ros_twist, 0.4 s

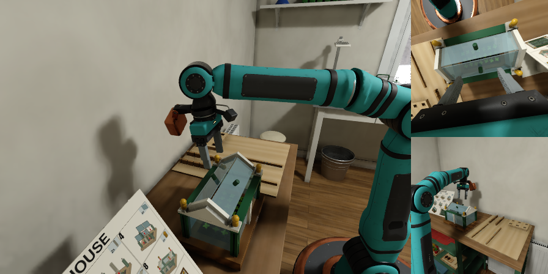R 604 160 253, -17 2 -98, 10 100 0, 78. Camera 423 697 620, 31 -83 -47, -94 -33 -4

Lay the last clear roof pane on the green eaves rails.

twist: {linear: {x: -0.113, y: 0.012, z: 0.123}, angular: {x: -0.02, y: -0.31, z: 0.00}}
gripper: {position: 0.110}
